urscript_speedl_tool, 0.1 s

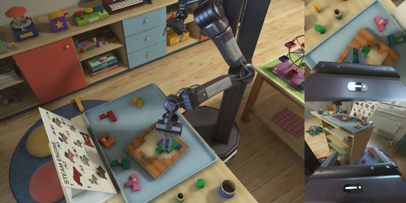R 94 909 1423, -39 30 -87, -92 -23 33, 110. L 23 931 568, -12 86 -49, -97 0 24, 12. Base. Camera 1036, -4 74 67, 100 5 0

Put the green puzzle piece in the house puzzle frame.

speedl(in_tool([0.000, 0.000, 0.000, 0.00, 0.00, 0.00]), a=5) # right
rq_move(0) # right
speedl(in_tool([-0.018, -0.021, 0.051, 0.04, -0.02, -0.15]), a=5) # left
rq_move(240) # left
set_base([0.000, 0.000, 0.00])
